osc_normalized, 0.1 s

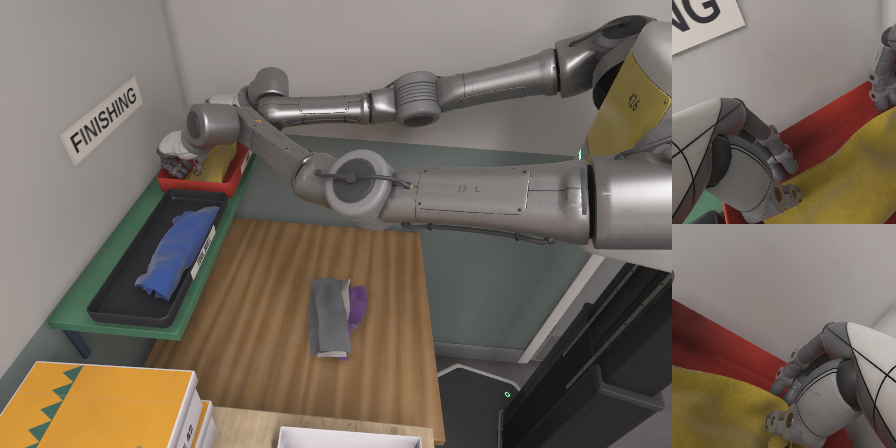R 959 -125 363, 35 2 -94, 93 4 35, 15, tips 16 35 134, 25 66 136, 6 66 135, -11 67 131. L 922 29 364, 14 -29 -95, -99 -5 -13, 11, tips 16 -37 134, 25 -64 135, 6 -64 135, -11 -65 131. Base. Camera 363 647 885, 22 -71 -66, -94 -33 4

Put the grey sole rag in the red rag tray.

[0.016, 0.000, 0.009, 0.007, -0.032, 0.006, 0.63, -0.001, -0.007, 0.000, 0.000, 0.009, 0.000, 0.000, 0.008, 0.000, 0.000, 0.000, 0.000, 0.012, 0.002, 0.008, 0.006, -0.023, 0.000, 0.70, 0.000, 0.000, 0.000, 0.000, -0.006, 0.000, 0.000, -0.010, 0.000, 0.000, -0.007, 0.000, 0.000, 0.000, 0.000]
